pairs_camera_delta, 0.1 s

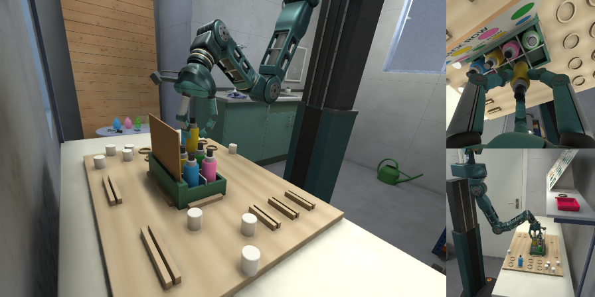R -79 -44 529, -12 94 32, 37 -25 89, 28, tips 0 -23 152, 19 11 152, -19 11 152. Base. Camera 1158, 8 -93 -35

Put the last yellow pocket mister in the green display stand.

position x=+0 y=+3 z=+1 rotation rx=-0.1 ry=+0.1 rz=-0.2 grip=-15 thumb thumb_x=+0 thumb_y=+14 thumb_z=-6 index index_x=-18 index_y=-10 index_z=-9 middle middle_x=+19 middle_y=-12 middle_z=-10
